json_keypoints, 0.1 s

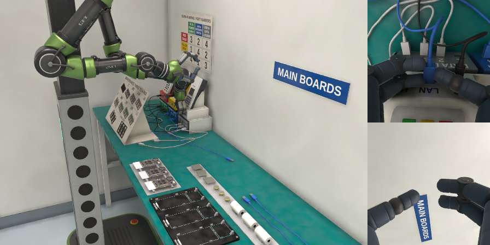R 385 -231 1264, 98 -4 20, -20 1 98, 21, tips 0 -20 129, 12 18 131, -12 19 131. L 462 156 895, 3 -5 -100, 8 100 -5, 8, tips 0 14 128, 12 -12 130, -12 -11 130. Base. Camera -221 -1462 1557, 37 85 -38, 92 -40 0
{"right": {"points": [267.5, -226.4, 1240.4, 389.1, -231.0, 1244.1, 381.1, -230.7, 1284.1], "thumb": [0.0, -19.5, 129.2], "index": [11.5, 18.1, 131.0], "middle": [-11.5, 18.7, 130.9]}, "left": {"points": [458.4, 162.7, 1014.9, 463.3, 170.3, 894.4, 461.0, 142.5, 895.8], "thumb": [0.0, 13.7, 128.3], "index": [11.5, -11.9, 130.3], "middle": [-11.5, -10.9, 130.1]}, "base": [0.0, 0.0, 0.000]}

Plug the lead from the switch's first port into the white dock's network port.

{"right": {"points": [268.7, -226.7, 1240.1, 390.3, -231.3, 1243.6, 382.2, -231.0, 1283.7], "thumb": [0.0, -20.2, 129.0], "middle": [-11.5, 19.0, 130.9]}, "left": {"points": [467.9, 160.9, 1018.1, 473.3, 164.5, 897.9, 471.7, 144.6, 898.9], "thumb": [0.0, 2.0, 120.8], "index": [11.5, -1.6, 125.1], "middle": [-11.5, -1.0, 124.4]}, "base": [-0.1, -0.1, 0.000]}
